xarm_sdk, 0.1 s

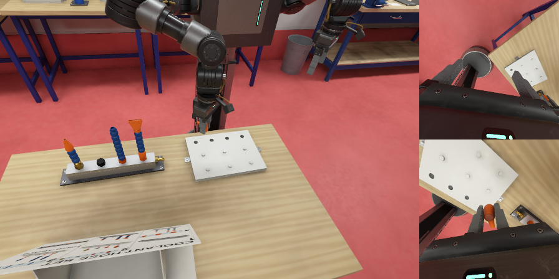R 508 -246 171, 1 0 -100, 73 -68 0, 24. L 430 198 337, 0 0 -100, 60 -80 0, 110. Base. Camera 1070 -437 729, -65 25 -72, 28 96 8
right.set_servo_cartesian([508.0, -245.5, 171.2, 179.8, -0.2, 47.0])
right.set_gripper_position(182)
left.set_servo_cartesian([430.2, 197.6, 337.2, 179.9, 0.0, 36.7])
left.set_gripper_position(850)
base.move(0.0, 0.0, 0.0)

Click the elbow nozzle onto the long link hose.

right.set_servo_cartesian([506.9, -275.3, 219.8, 179.9, 0.1, 42.4])
right.set_gripper_position(0)
left.set_servo_cartesian([429.9, 197.1, 337.4, 179.9, -0.1, 36.7])
